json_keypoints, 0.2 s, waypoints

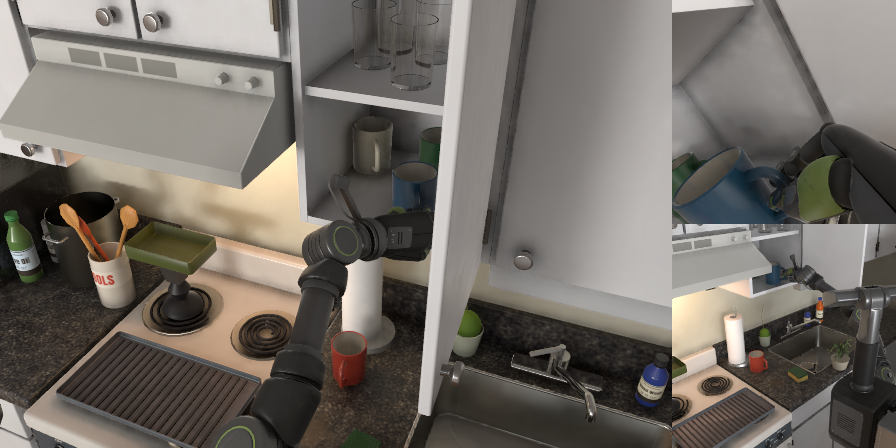R 698 -359 510, 93 17 -32, 18 -98 0, 0, tips 14 41 113, 25 56 111, 5 58 114, -12 56 112, -28 73 99. Camera -169 -565 1069, 77 31 -55, 37 -93 -1
{"arm": {"points": [586.5, -379.6, 547.8, 696.6, -349.0, 510.0, 700.3, -368.6, 510.0], "thumb": [14.2, 41.3, 112.7], "index": [24.5, 55.9, 111.0], "middle": [5.3, 58.5, 114.2], "ring": [-11.8, 55.9, 112.4], "little": [-28.3, 72.6, 99.1]}}

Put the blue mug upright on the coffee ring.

{"arm": {"points": [581.7, -375.1, 566.7, 692.0, -344.5, 529.2, 695.6, -364.1, 529.3], "thumb": [23.7, 81.3, 85.7], "index": [21.4, 35.5, 100.8], "middle": [5.4, 46.5, 108.5], "ring": [-11.7, 46.0, 109.5], "little": [-28.1, 74.6, 99.1]}}
